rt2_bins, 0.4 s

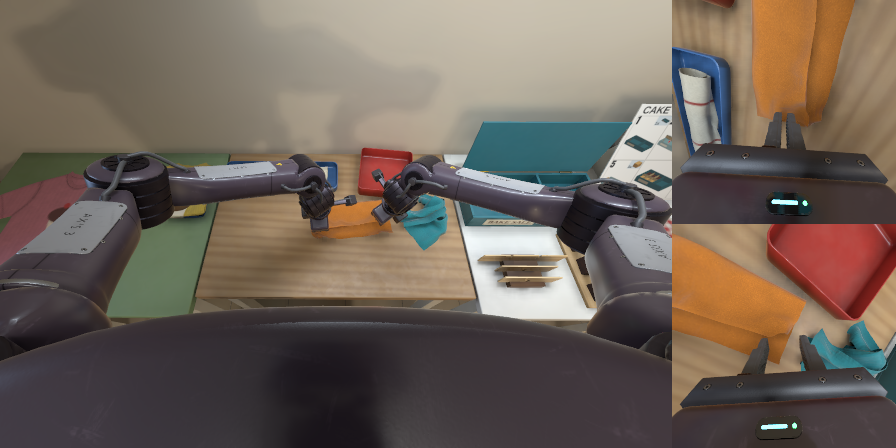R 525 -159 59, 32 -5 -95, 54 -81 22, 44. L 512 51 55, 30 3 -95, -95 -10 -30, 7. Base. Head 0 62. Camera 122 -1 757, 47 0 -88, 0 -100 0

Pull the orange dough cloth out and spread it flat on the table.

0 133 131 128 154 156 56 154 143 130 126 125 154 129 236 128 128 128 128 128
